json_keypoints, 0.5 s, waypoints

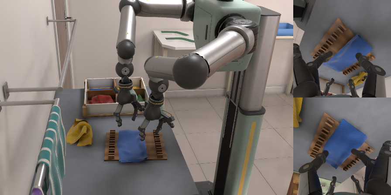R 458 61 100, -5 10 -99, -82 -57 -2, 60, tips 0 -46 145, 23 101 131, 0 32 147, -23 101 130. L 374 182 99, 8 -8 -99, 83 56 2, 61, tips 0 46 145, 23 -103 129, 0 -33 147, -23 -102 129. Base. Camera 576 1256 800, -15 -89 -44, -99 15 3
{"right": {"points": [463.7, 48.5, 219.5, 490.8, 83.2, 100.9, 424.8, 37.9, 99.6], "thumb": [0.0, -46.1, 145.4], "index": [23.0, 101.1, 130.6], "middle": [0.0, 31.7, 146.7], "ring": [-23.0, 101.3, 130.4]}, "left": {"points": [364.2, 191.4, 218.7, 407.1, 204.3, 100.2, 340.0, 158.8, 98.7], "thumb": [0.0, 45.8, 145.1], "index": [23.0, -102.6, 129.0], "middle": [0.0, -33.0, 146.5], "ring": [-23.0, -102.4, 129.1]}, "base": [0.0, 0.0, 0.000]}

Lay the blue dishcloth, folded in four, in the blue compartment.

{"right": {"points": [491.6, 70.7, 212.6, 493.5, 106.2, 94.1, 458.4, 56.9, 94.2], "thumb": [0.0, -32.3, 145.0], "index": [23.0, 103.1, 129.4], "middle": [0.0, 25.5, 146.2], "ring": [-23.0, 102.5, 129.5]}, "left": {"points": [364.0, 168.3, 211.9, 398.3, 184.8, 93.5, 360.2, 132.3, 93.0], "thumb": [0.0, 35.4, 144.6], "index": [23.0, -101.9, 130.2], "middle": [0.0, -24.9, 146.0], "ring": [-23.0, -101.5, 130.0]}}
